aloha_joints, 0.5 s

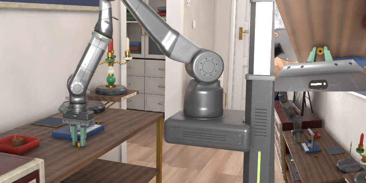R joints -31 56 96 -1 27 -58, 501 178 16, 0 0 -100, 100 0 0, 25. Torso joints 438. Base. Camera -297 1435 476, 40 -90 -18, -91 -41 0
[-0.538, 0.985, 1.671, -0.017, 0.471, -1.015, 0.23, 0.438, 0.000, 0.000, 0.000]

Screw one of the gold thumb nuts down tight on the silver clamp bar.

[-0.528, 0.852, 1.681, -0.013, 0.593, -1.315, 0.00, 0.438, 0.000, 0.000, 0.000]
